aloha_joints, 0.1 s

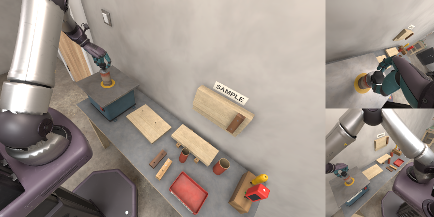R joints -32 53 26 74 125 -81 -45, 504 327 348, 0 1 -100, 49 -87 -1, 45, tips 15 17 124, 24 76 125, 6 76 125, -9 40 62, -22 40 58. Torso joints 835. Base. Camera 96 -393 876, 54 35 -76, 61 -79 7
[-0.564, 0.923, 0.460, 1.298, 2.182, -1.418, -0.792, 0.46, 0.015, 0.017, 0.124, 0.024, 0.076, 0.125, 0.006, 0.076, 0.125, -0.009, 0.040, 0.062, -0.022, 0.040, 0.058, 0.835, 0.000, 0.000, 0.000]

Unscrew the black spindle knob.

[-0.588, 1.084, 0.429, 0.959, 2.450, -1.746, -0.440, 0.47, 0.015, 0.017, 0.124, 0.024, 0.076, 0.125, 0.007, 0.077, 0.125, -0.009, 0.040, 0.064, -0.022, 0.040, 0.058, 0.835, 0.000, 0.000, 0.000]
